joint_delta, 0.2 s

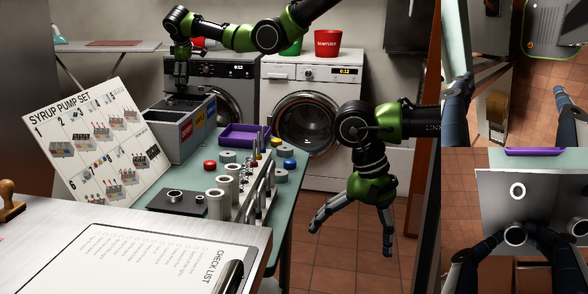R joints 18 46 55 -37 -84 -112, 701 -486 974, 3 0 -100, -6 100 0, 29, tips 0 -23 144, 12 23 146, -12 24 146. L joints -4 -53 138 1 -110 3, 131 218 846, 25 0 -97, -97 3 -25, 126, tips 0 75 145, 12 -74 147, -12 -74 147. Torso joints 661. Base. Camera 181 1076 1340, 23 -91 -34, -97 -24 -1

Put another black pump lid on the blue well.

R499507481497504494485t500528488i500475489m500474489 L499500500500500501500i500500500m500500500 B500500500
